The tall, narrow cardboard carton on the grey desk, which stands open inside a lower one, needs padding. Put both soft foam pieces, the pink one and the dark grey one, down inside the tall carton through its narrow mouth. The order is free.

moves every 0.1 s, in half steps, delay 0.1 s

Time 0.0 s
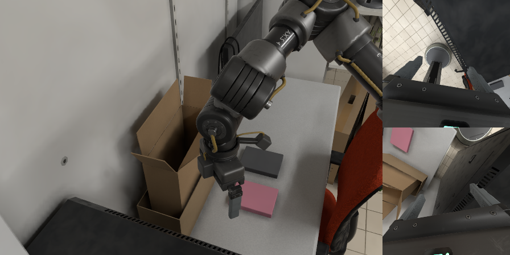C541 R510651366500600500538500408110e555564406 L541643267500600500462500592110e596546235

hold
R509506513502496499500
R521514532505490497500
R538526555510484497500e524498519
R549534571512478496500e534494525
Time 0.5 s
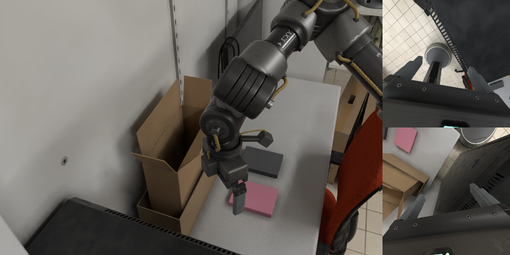C541 R513653371501600503543502410110e556565408 L541643267500600500462500592110e596546236

R557536583513476495500e539494527
R560538588515474494500e537506532
R560540588517472493500e535502527
R558540589516472492500e533500524
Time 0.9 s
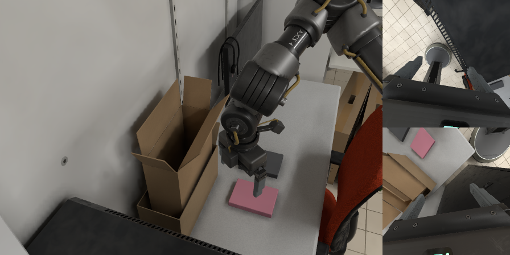C541 R525662389503599513559508419110e564565414 L541643267500600500462500592110e596546236

R558538589517474493500e535508529
R560540588517474493500e536520535
R560540588517474493500e536524535
R559540591515474494500e541518531
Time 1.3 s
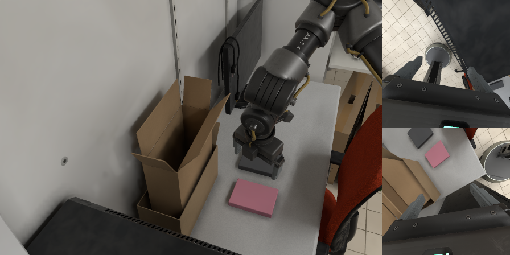C541 R538671408505597525574513434110e572567421 L541643267500600500462500592110e596546236

R559540591517474493500
R556540590517474493500
R554546585517472493500
R551556580517470493500
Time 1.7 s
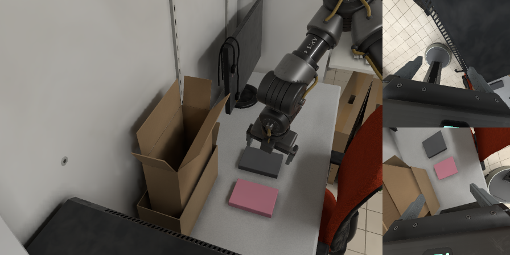C541 R552681429503593537587516454110e582572428 L541643267500600500462500592110e596546236

R544570572519468492500
R535580563520468494500
R526588550520468494500 L500500500
R518596538520468494500
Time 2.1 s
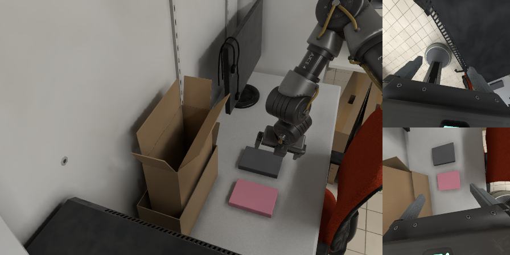C541 R560698442497587549596516478110e581584433 L541643267500600500462500592110e596546236

R510604524519468492500
R502606512519470492500
R498610505518472495500
R495608503516472496500
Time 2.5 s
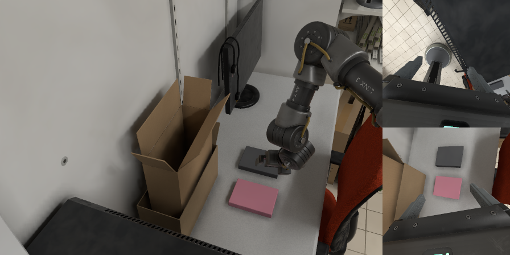C541 R561717445491581557599512499110e575601436 L541643267500600500462500592110e596546235

R496608502517472493500
R496608502517472493500
R496608500515472494500
R496604500516472496500
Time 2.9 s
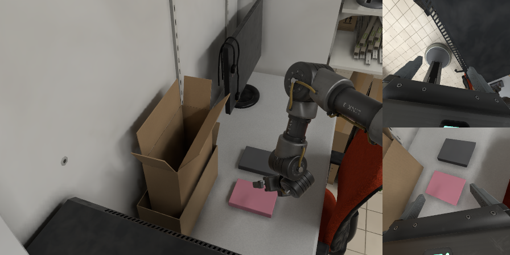C541 R560741446482575564598506521110e572626435 L541643267500600500462500592110e596546236

R497590499514476497500
R497570499510482497500
R497544499506488499500
hold
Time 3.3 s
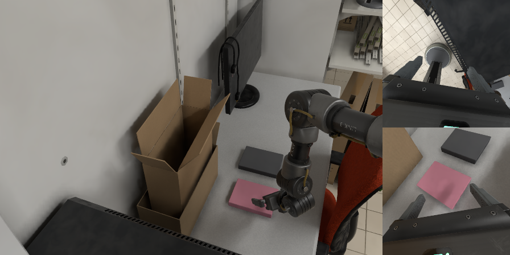C541 R559758446474570567593500536110e574644431 L541643267500600500462500592110e596546236

R499502498500498500500
hold
hold
R502510499
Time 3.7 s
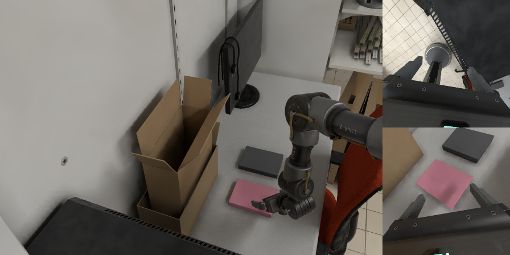C541 R559759446473570567593500538110e574647431 L541643267500600500462500592110e596546236

R503528496
R502544495
R503554492500498500500
R502558495
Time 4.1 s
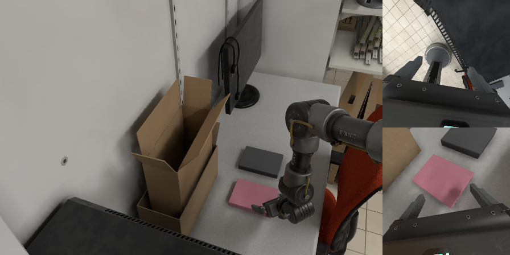C541 R559768445473570566592500538110e575654428 L541643267500600500462500592110e596546236

R500554500
R497542508
R495530512
R495516512
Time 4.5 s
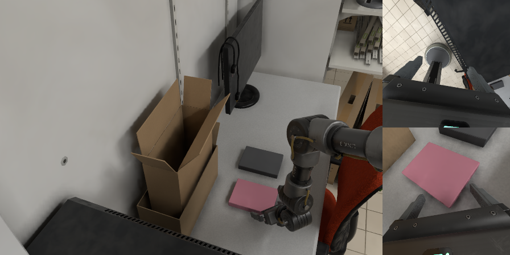C541 R559777446472570566592500539110e576662424 L541643267500600500462500592110e596546236

hold
R501502502500500500500
hold
R500502500500500500460
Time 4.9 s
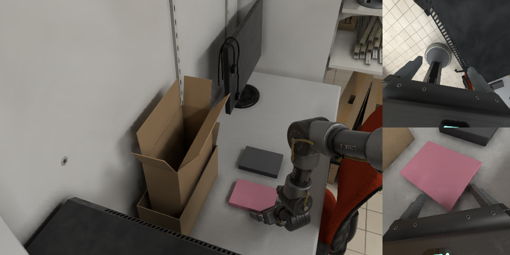C541 R559778447472569566592500539110e576663423 L541643267500600500462500592110e596546236

R501500502500500500460
R499500503500500500460
R497500504500500500460
R499500503500500500490
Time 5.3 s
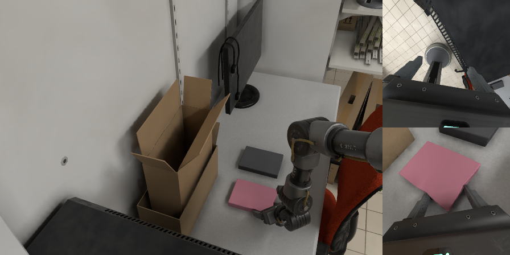C541 R558778447472569566592500539077e576663423 L541643267500600500462500593110e596546236

R499500503500500500490
R499498503500500500490
R502498504500500500490
R501498502500500500490
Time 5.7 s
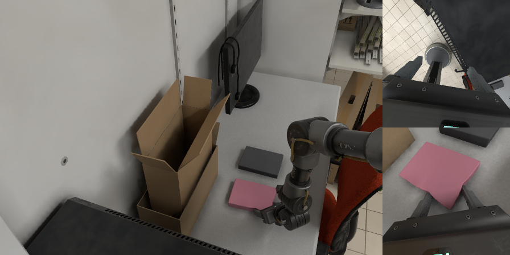C541 R558778448472569566592500539065e576663423 L541643267500600500462500592110e596546236

R499498503500500500490
R499498503500500500490
R500484500500500500490
R501464497500500500490
